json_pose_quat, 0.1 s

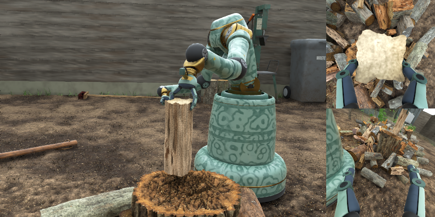R 377 -96 424, -12 96 -27, 91 22 37, 83, tips 0 -50 96, 0 49 97. L 433 636 562, 32 43 -85, 80 -59 0, 56, tips 0 34 97, 0 -33 97. Camera 570 1482 727, -10 -97 -20, -100 10 2
{"right": {"position": [0.377, -0.096, 0.424], "rotation": [0.367, -0.402, -0.688, -0.480], "gripper": 0.083, "thumb": [0.000, -0.050, 0.096], "index": [0.000, 0.049, 0.097]}, "left": {"position": [0.433, 0.636, 0.562], "rotation": [0.124, -0.858, -0.433, -0.248], "gripper": 0.056, "thumb": [0.000, 0.034, 0.097], "index": [0.000, -0.033, 0.097]}}

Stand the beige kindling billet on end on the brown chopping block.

{"right": {"rotation": [0.368, -0.402, -0.687, -0.481]}, "left": {"position": [0.423, 0.665, 0.556], "rotation": [0.132, -0.842, -0.463, -0.243], "gripper": 0.041, "thumb": [0.000, -0.002, 0.085], "index": [0.000, 0.016, 0.072]}}
